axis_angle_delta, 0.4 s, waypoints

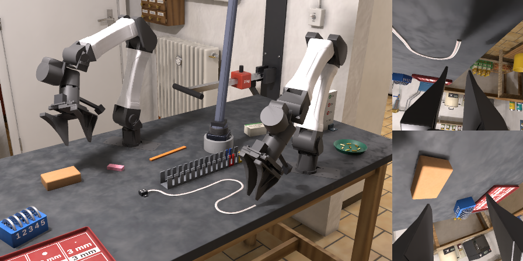R 322 -333 116, 55 25 -79, -7 96 26, 75. L 331 191 45, 59 -38 -71, 56 83 1, 27. Camera 1270 355 605, -88 -30 -38, -33 95 0

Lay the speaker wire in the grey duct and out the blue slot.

left position: 0.2 -0.6 -0.6; rotation: -0.22 -0.49 -0.84 0.9
